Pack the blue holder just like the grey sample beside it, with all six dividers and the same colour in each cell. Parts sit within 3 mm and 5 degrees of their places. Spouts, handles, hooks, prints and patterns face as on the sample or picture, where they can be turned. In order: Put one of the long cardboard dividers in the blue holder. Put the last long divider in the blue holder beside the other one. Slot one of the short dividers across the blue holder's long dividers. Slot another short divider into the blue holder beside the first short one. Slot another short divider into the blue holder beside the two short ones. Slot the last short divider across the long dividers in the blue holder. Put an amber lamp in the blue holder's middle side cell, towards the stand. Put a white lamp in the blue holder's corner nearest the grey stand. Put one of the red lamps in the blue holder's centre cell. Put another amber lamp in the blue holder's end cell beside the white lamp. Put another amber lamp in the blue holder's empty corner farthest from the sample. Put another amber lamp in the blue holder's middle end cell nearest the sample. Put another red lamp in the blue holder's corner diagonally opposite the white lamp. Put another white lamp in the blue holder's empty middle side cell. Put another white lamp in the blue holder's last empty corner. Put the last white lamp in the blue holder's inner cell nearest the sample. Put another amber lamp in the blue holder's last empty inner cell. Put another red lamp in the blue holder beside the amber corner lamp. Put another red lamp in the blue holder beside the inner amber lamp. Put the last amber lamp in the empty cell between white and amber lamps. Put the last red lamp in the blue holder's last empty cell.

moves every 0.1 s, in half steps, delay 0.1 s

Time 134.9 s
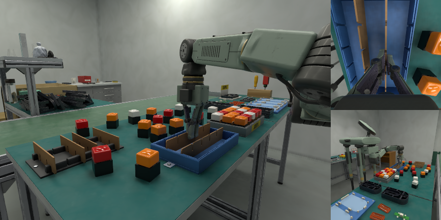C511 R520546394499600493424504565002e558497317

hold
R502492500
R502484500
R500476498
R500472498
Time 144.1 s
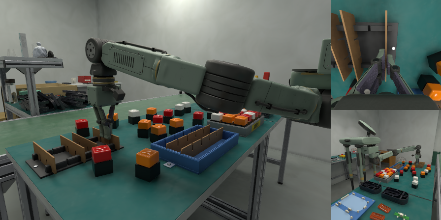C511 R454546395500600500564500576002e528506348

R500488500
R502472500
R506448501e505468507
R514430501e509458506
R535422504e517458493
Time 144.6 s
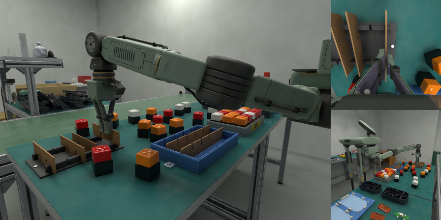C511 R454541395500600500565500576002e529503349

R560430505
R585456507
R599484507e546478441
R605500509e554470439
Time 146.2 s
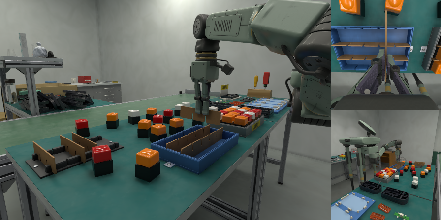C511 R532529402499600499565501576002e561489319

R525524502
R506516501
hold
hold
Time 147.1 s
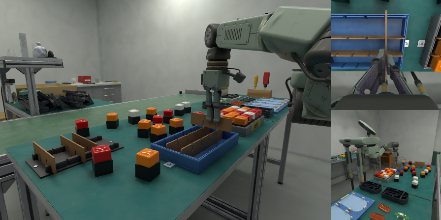C511 R539535402500600499565500576002e562491317

R502510500498500500500
R502512500
R500512500
R500512500
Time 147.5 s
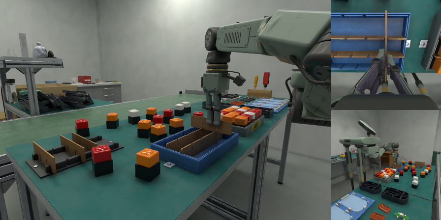C511 R539537402500600499565501576002e562492317

R500514500
R500514500
R500514500
R500514500
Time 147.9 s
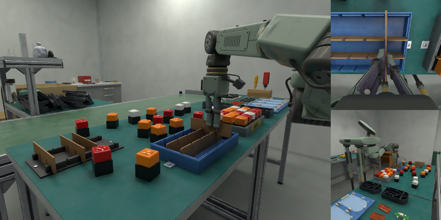C511 R539540402500600499565501576002e562493316

R500514500
R502512500
Re504496499
R500504500
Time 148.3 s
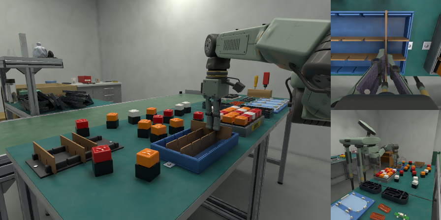C511 R539542402499600499565501576002e561494316

hold
hold
R500502500500500498511
hold
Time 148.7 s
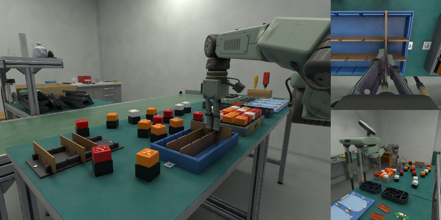C511 R539542402500600499565501576002e562494316

R500502500500500500500
R500500500
hold
R500494500
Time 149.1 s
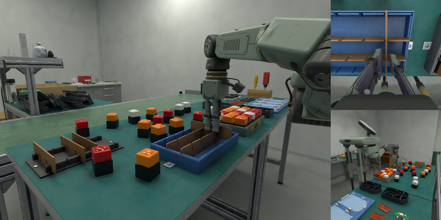C511 R539542402500600499565501576017e562494316

R500484500
R501478504
R500474510
R501484518
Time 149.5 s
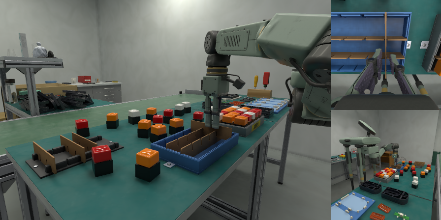C511 R539539403500600499565501576017e562493317

R502500522
R503514518
R502522510
R500524502
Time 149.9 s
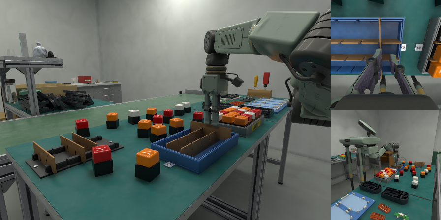C511 R540539406500600498565501576017e559490320

R500524500e501506496
R500520500e503504495
hold
hold
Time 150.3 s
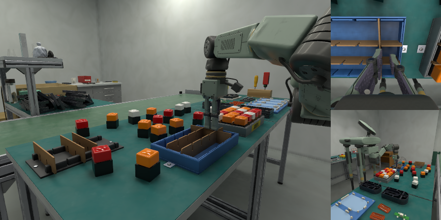C511 R540542406500600499565501576017e558491319

hold
R498494500
R494478499
R472454493
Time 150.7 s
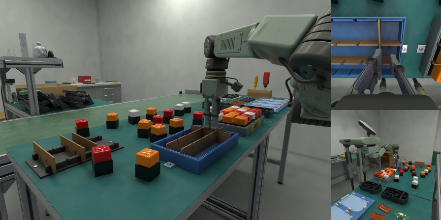C511 R539541406500600498565501576017e558491319

R449444487
R421456480e491496508
R402478475e485502509
R391492473e479510510
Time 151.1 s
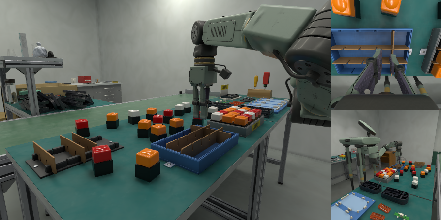C511 R527532403500600499565501576017e558490321

R391498473e474514513
R389500471500500502500e471512518
R389502471e469510522
R389504471e468512524
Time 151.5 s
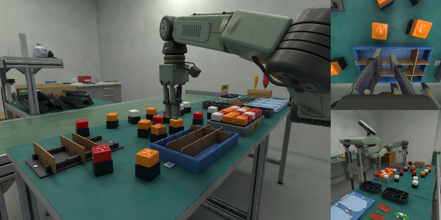C511 R503531397501600499565500576017e552492324

R391502473e465508531
R389502471e462508535
R387502472e459508542
R387504472e456508549
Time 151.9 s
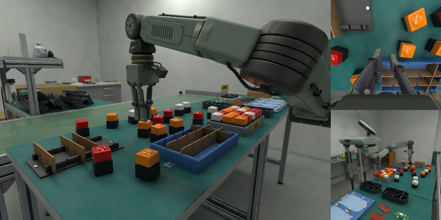C511 R480531391501600500565499576017e544494330

R389506473e459508552
R389510471e456508561
R391516471e454510569
R400526473e456516571
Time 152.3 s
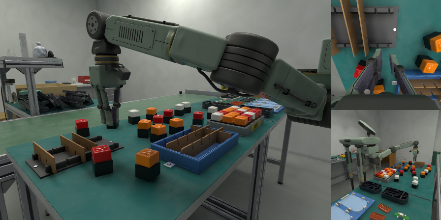C511 R457533385502600500565499576017e534496342

R415534479e461520568
R445538488e475520543
R475532494
R491518497
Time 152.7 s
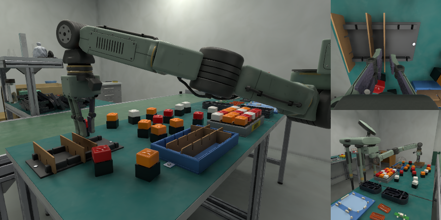C511 R443539382502600500565499576017e526500356

R498506500500498502500
hold
hold
R500514502
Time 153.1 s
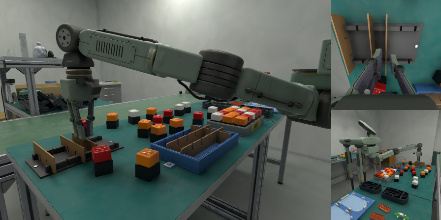C511 R442541381501600500564500576017e526501356

R500526502500502502492
R500528500
R500520498
R500512500
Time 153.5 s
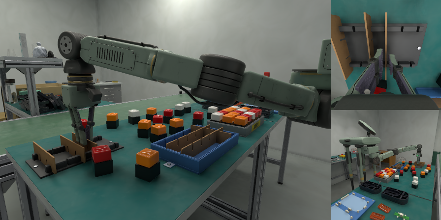C511 R442545381500600500565500576008e526503354

hold
hold
R500500500500500500492
hold
hold
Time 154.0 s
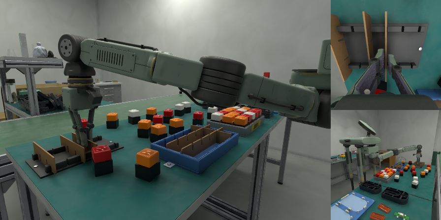C511 R442546381500600500565500576008e526504353

hold
hold
hold
hold
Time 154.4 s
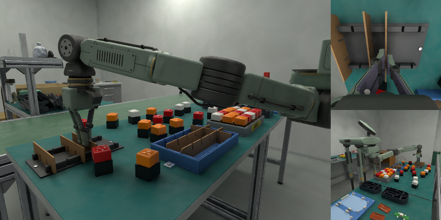C511 R442547381500600500565500576002e526504353

hold
R500488500
R502470502
R507444503
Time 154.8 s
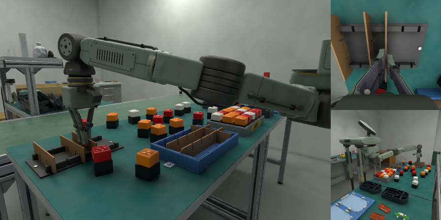C511 R442545381500600500565500576002e526504353

R517426503e508458509
R540422505e521454484
R566434506e534464453
R587462511e544478429
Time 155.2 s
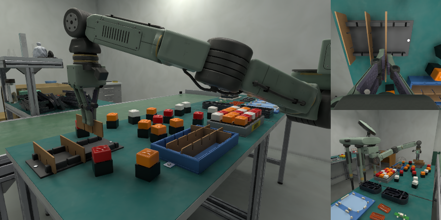C511 R448530383499600500565501576002e529496353

R602488512e551490420
R608500513e551498424
R610500513e553498432
R610500515e552498440
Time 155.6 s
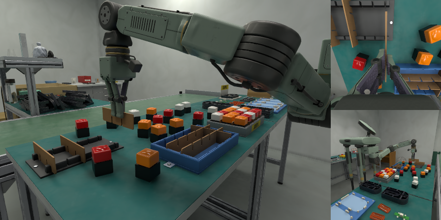C511 R470527385498600499565502576002e539493337

R610502515e551498446
R610502515e548500453
R610500513e547498459
R610502515e548498461
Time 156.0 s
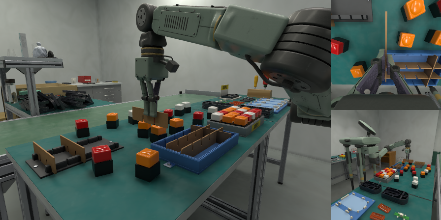C511 R493527388498600499565501576002e550492325

R608504515e547498465
R610506515e545500467
R610510515e543502470
R598518513e538504475
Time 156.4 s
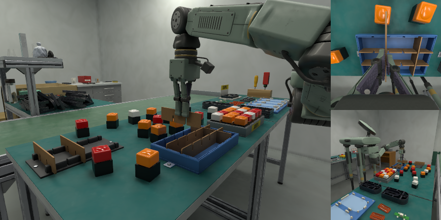C511 R516528391498600499565502576002e561492318

R585526511e533508478
R554528506e520512484
R525524504e506512491
R507516503502500498500e499510496
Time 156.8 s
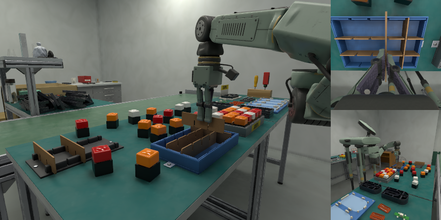C511 R530533393499600499565501576002e567493313

Re500504498
hold
R500500500
hold
R502504500
R502506500
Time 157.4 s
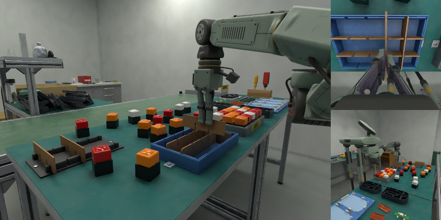C511 R531534393500600500565500576002e567494313

R502510500
R500510500
R500512500
R500512500
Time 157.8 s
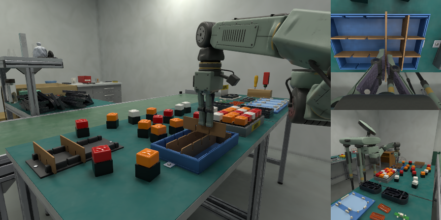C511 R531536393500600500565500576002e567495312

R500512500
R500512500498500500500
R500514500
R500514498
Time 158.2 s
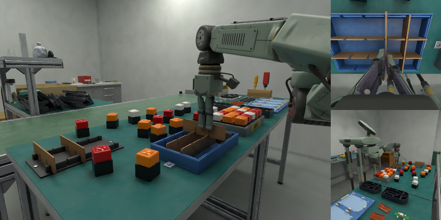C511 R531538393500600500565500576002e567496312

R500514498
R500514500
R500512500
hold
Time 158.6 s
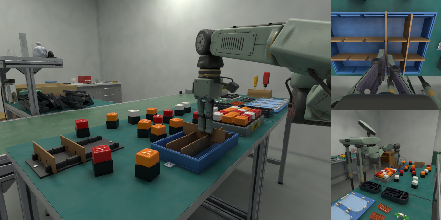C511 R531541393499600499565501576002e567497312

R500506500
R500504500
hold
R500502500500500500511
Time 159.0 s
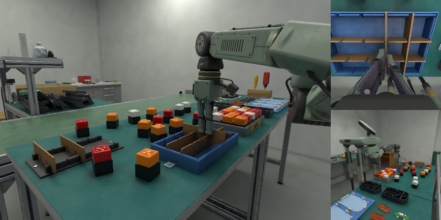C511 R531542393499600499565501576002e567497312

hold
hold
hold
R500500500
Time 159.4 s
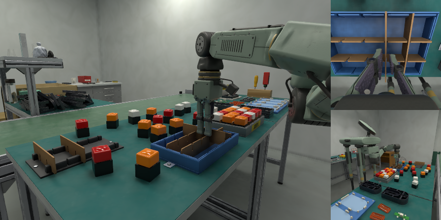C511 R531542393500600499565501576017e567497312

R500492500
R500482500e506486501
R501476506
R502476512
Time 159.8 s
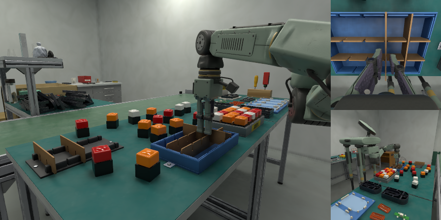C511 R531540393499600499565501576017e567496312

R503488518
R504502522
R503516516
R501524508
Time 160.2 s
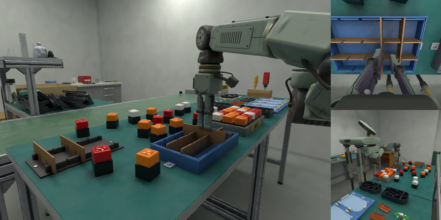C511 R532538396499600499565501576017e565493314

R498526502
R498524500
R500516500
hold
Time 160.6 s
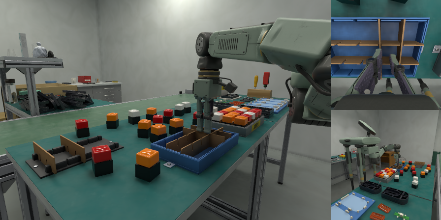C511 R532542397499600499565501576017e564495314

hold
R500494500
R496478499e504490501
R475456494e501482506
R451444489e494480511
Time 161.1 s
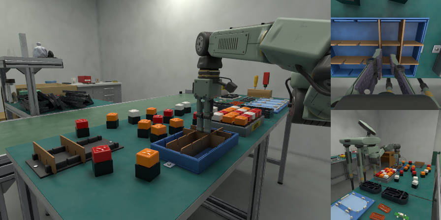C511 R531540397499600499565501576017e564494314

R423456481e480490516
R404476477e473500517
R396492474e467506518
R394498475e465508521
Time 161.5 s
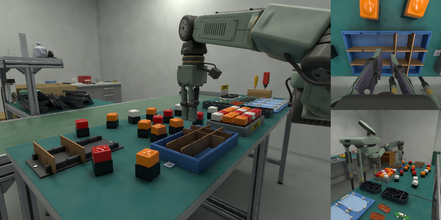C511 R517531394500600500565500576017e560492318

R391502473e462508525
R389504473e459510530
R392502475e459508532
R394502475500498502500e458506536
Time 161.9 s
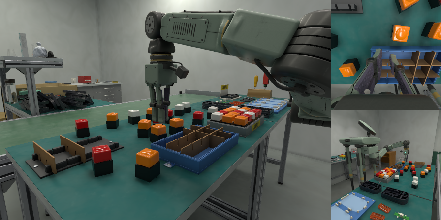C511 R494531388501600500565500576017e552494323

R389502473e455506543
R389502473e452506549
R392504475e451506556
R390506475e449506566
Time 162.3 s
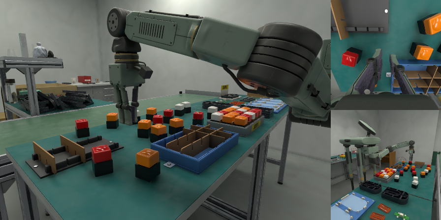C511 R471531383501600500564499577017e542495333

R389512473e445508577
R392516475e447510587
R402526475
R419534480
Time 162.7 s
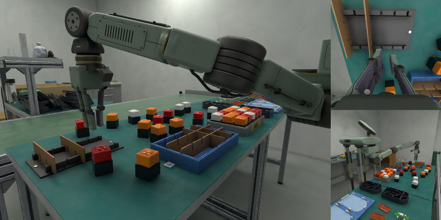C511 R448533377502600501564498577017e530497349

R447538487
R475532494
R491518497
hold
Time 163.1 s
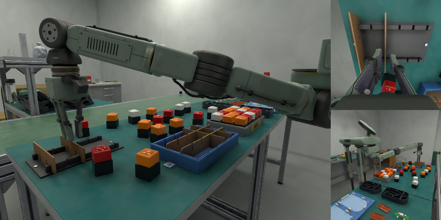C511 R437540375501600501564499576017e524501363

hold
hold
R498512502
R499526504500502500492
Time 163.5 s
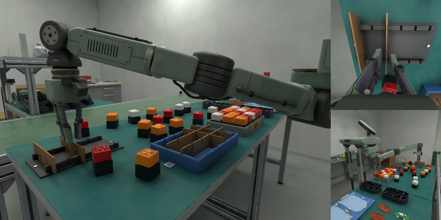C511 R437541374500600500564500577017e524501362

R501530504
R500524502
hold
R500504500
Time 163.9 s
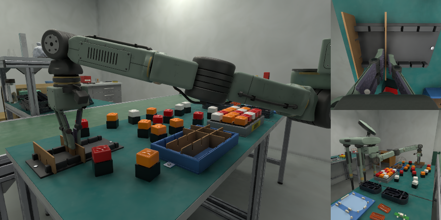C511 R437546375500600500565500576008e524504360

hold
R500500500500500500492
hold
hold
hold
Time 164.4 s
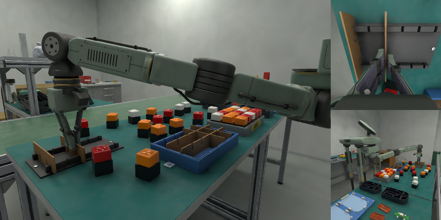C511 R437546375500600500565500576003e524504360

hold
hold
hold
hold
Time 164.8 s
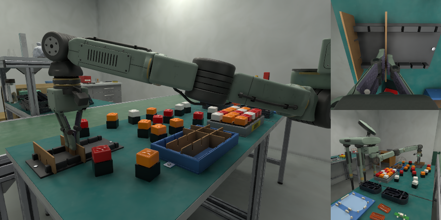C511 R437546375500600500565500576002e524504360

R500488500
R502472500
R506446501
R514428501
